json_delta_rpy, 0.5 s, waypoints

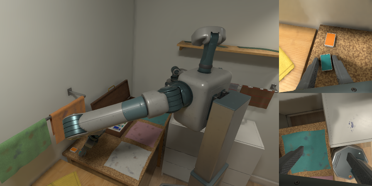R 484 -358 215, 0 0 -100, -99 -14 0, 128. L 547 514 21, 37 37 -85, 72 -70 1, 41. Base. Camera -319 782 910, 66 -60 -44, -65 -75 4

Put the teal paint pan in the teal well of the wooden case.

{"right": {"position": {"x": 0.0, "y": 0.1, "z": 0.0}}, "left": {"position": {"x": -0.2, "y": 0.0, "z": 0.0}, "grip": 0.27}, "base": {"forward": 0.0, "left": 0.1, "turn_left": 0.0}}
